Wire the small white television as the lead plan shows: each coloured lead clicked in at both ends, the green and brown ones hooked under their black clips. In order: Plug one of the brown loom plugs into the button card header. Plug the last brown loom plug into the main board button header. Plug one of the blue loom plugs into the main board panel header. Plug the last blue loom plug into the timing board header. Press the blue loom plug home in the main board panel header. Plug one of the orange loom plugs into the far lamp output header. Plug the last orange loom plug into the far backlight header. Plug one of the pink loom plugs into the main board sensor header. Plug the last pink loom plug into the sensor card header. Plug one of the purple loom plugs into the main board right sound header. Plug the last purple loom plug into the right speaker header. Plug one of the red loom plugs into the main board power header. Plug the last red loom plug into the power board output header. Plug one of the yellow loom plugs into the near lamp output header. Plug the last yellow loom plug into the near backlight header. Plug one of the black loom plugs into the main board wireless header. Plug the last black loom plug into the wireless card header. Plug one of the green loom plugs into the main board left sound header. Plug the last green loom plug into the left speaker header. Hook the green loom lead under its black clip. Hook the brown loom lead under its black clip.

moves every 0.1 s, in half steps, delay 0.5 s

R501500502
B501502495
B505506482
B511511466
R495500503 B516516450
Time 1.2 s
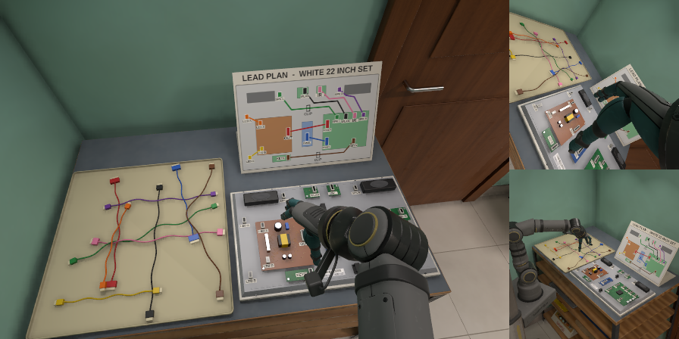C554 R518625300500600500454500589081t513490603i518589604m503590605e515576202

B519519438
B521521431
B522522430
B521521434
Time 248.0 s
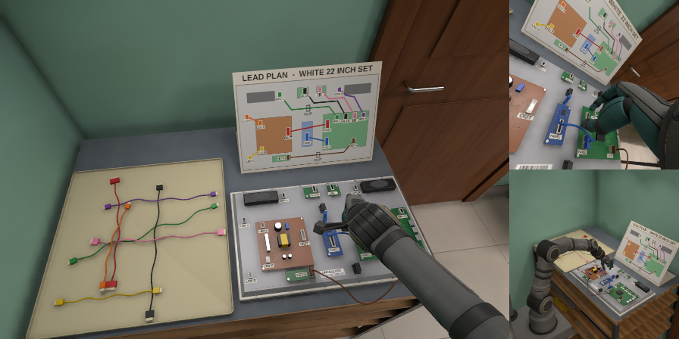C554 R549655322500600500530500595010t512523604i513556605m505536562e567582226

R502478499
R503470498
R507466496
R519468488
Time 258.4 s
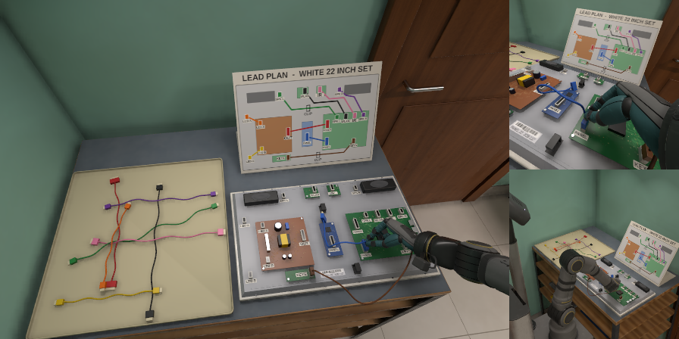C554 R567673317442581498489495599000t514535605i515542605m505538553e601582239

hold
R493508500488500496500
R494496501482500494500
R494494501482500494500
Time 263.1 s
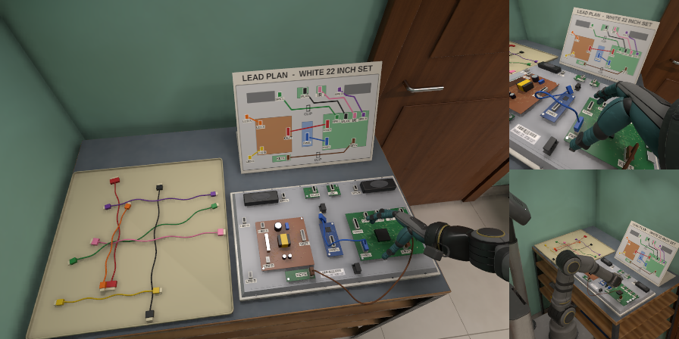C554 R570666317443582493489500599081t512491603i517589604m504583606e603580233

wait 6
R495480503504488491500t500504501i500499500m500499499
R490464506509478480500t500512502i500494501m500494500
R483454510514468473500t500517502i500489501m500488500
R481460512516466469500t500515501i500486501m500488500
R480474513516466469500t500511500i500488500m500488500
R477484512515466467500t500510500i500489500m500488500
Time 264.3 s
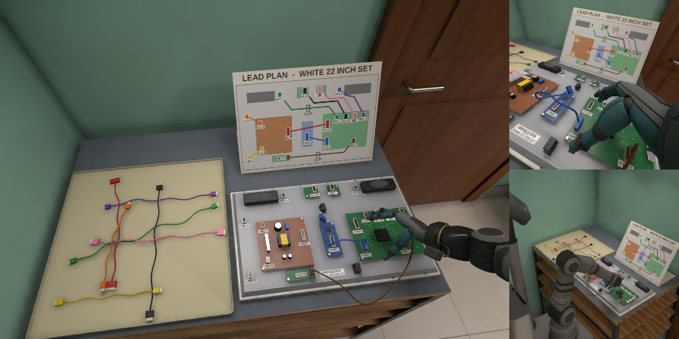C554 R570666317443582493489500599081t512489603i518589604m503589606e603580233

R478494514515466467500t500513500i500489500m500488500
R476496515515466467500t500513500i500488500m500488500
R475498513516466469500t500506500m500491500
R475498513518466468500t501504499i500497499m500498499
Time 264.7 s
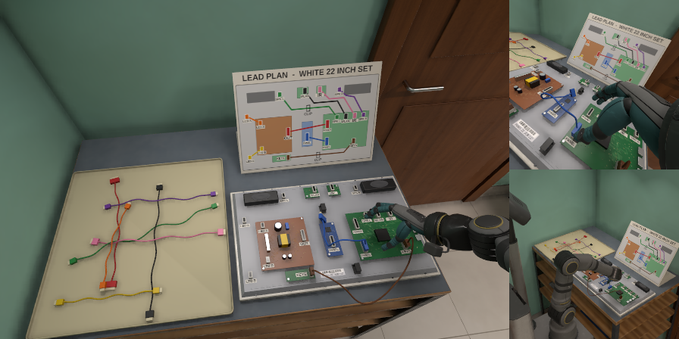C554 R568659319458590491471496596058t512506605i518576606m504577605e603580231

R477498512518466468500t500501500i500497500m500498500
R477500512515466467500t500500499i500499500
R477500512515466467500t500503499i500496500m500497500
R475500513515466467500t500501500i500498500m500498500
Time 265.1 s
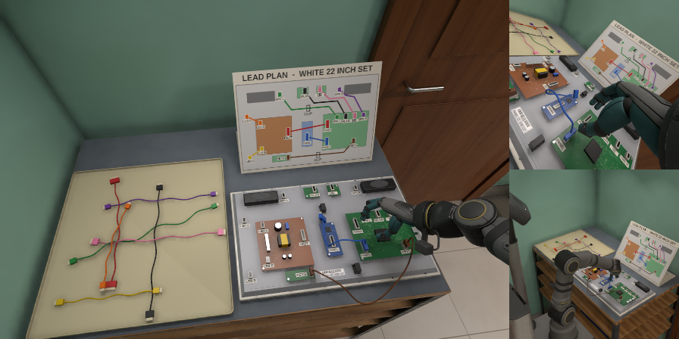C554 R565658321477597493452495588031t512519605i518562606m504563605e601580234

R477500512516466469500m500499500
R476500510516464469500t500504499i500497499m500498499
R476500510516464469500t500501500i500499500m500499500
R476500510516466469500t500504499i500496499m500498499
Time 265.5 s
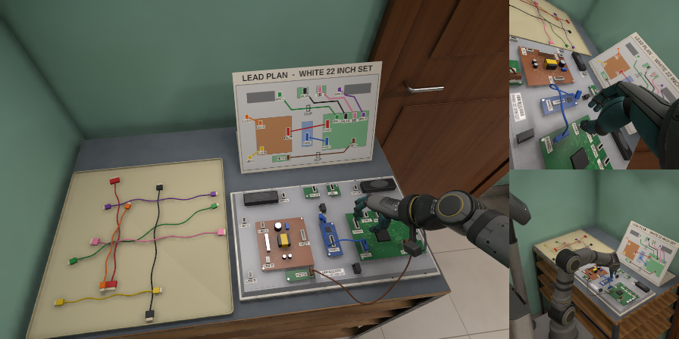C554 R562658323494600499438497578026t513521604i518559605m504560605e599581235

R475500513516466469500t500499500i500501500m500501500
R475500513515466467500t500498501m500499501
R475500513515466467500
R475502513517466466500
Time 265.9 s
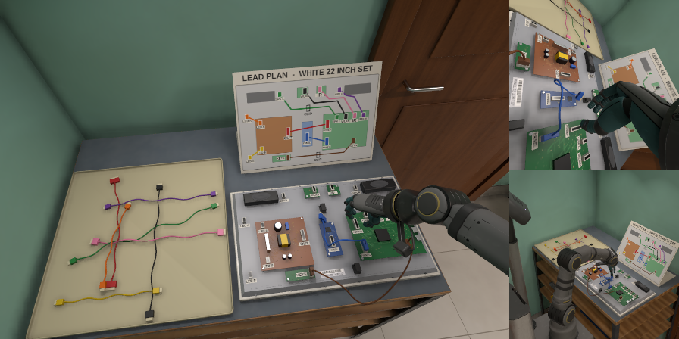C554 R558658325512599508424504564022t513522604i518557605m504558605e597581238

R475502513516466469500
R475502513516466469500
R475500513516466469500
R474502511516466469500
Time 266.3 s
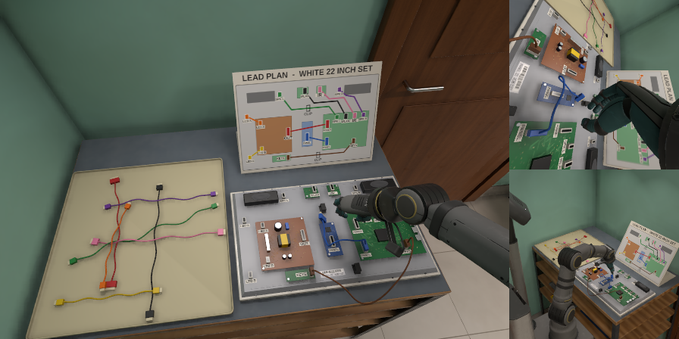C554 R554658328529593522413516547021t513523604i518556605m504558605e593583240

R475502513515466467500
R475504513515466467500
R477510512517464466500
R479520511516466469500
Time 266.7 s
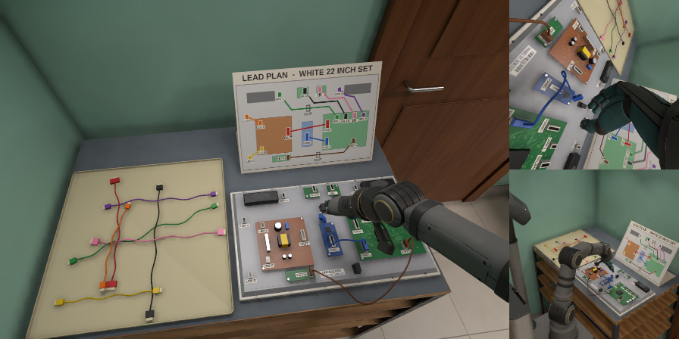C554 R550659330539585535410528533022t513522605i518556605m504557606e590584242

R480544510516464469500
R485566509515468472500
R490576506511476479500
R495572503
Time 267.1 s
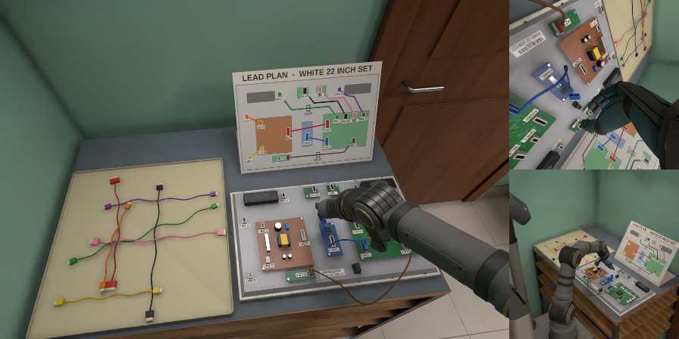C554 R546659332545574550411542518022t513522605i518556605m504557606e587586244

R498548501502496496500
hold
hold
hold
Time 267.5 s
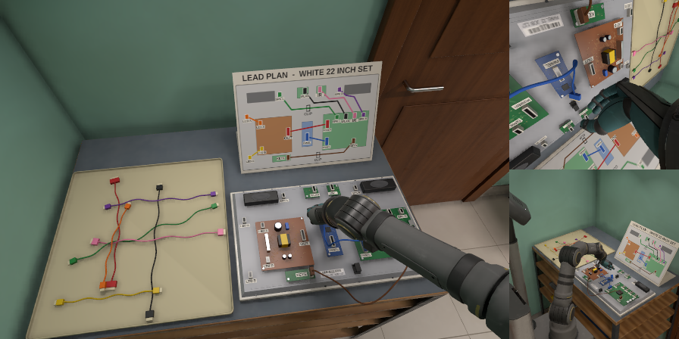C554 R542666335546558567419558505022t513522605i518556605m504557606e580589246

hold
hold
hold
hold
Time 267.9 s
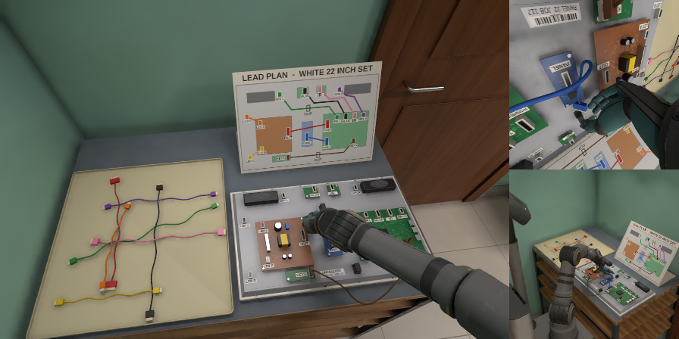C554 R542674335546556569421561503022t513522605i518556605m504557606e578591248

R502500499501498513500t500499500i500502501m500502500
R502502496505498527500
R504502495508498540500
R503502493507498542500
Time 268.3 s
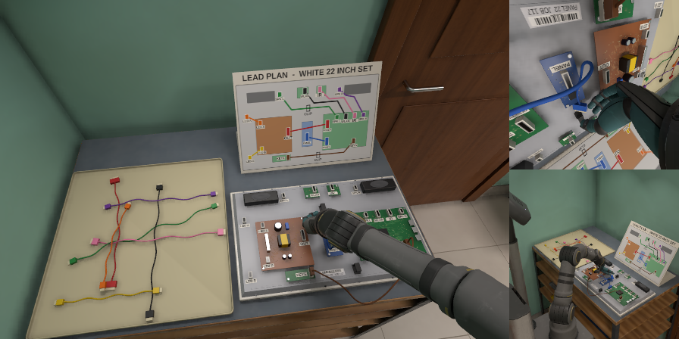C554 R542674335546556569421561503022t513522605i518556605m504557606e578591248

R504502495508498540500
R505504497507498534500
R506508499505498523500
R507510503
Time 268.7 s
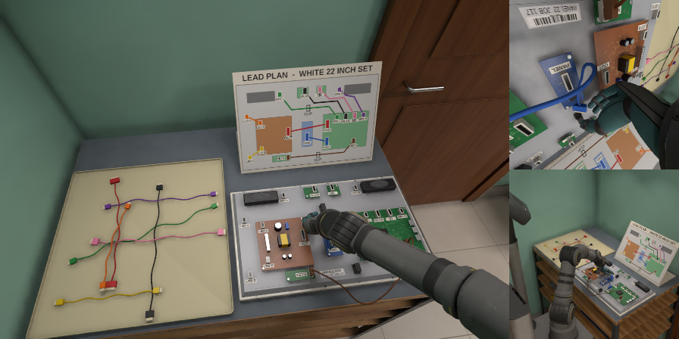C554 R542674335542558570417556503024t512521605i518558606m504558606e579590247

R507514503
R508516505
R508516505
R508516505
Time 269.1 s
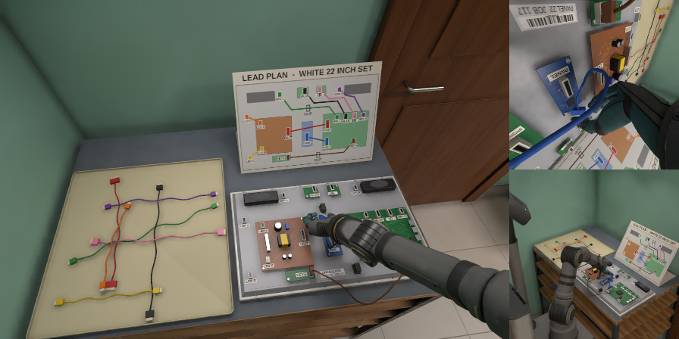C554 R541675334528562574407536504025t512521605i518558606m504558606e585587247

R505512504
hold
hold
hold
